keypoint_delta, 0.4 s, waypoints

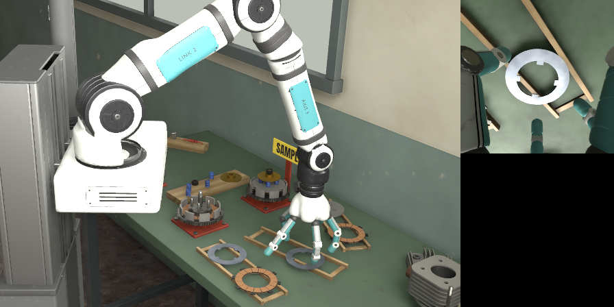R 223 853 1423, 0 100 0, 74 0 -67, 107, tips 0 -62 147, 113 -37 129, 36 50 147, -36 49 147, -112 -36 130. Base. Camera 904, 1 39 92, 100 -4 0

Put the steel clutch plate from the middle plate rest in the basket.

R499532500504500497498500503t500500499i500500500m500500499r500500500l499500499 B500500500
